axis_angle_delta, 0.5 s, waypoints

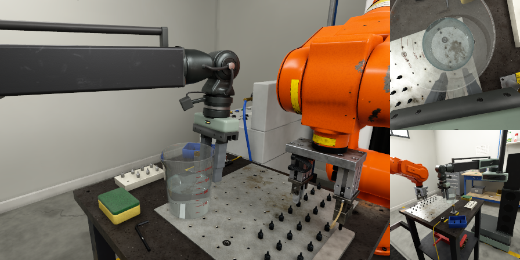R 304 747 71, -1 -11 -99, -100 7 0, 36. Camera 681 358 339, -72 64 -28, 67 74 -1

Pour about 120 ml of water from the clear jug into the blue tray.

position: 0.0 0.1 1.2; rotation: 1.00 -0.02 0.00 0.7; gripper: 0.0
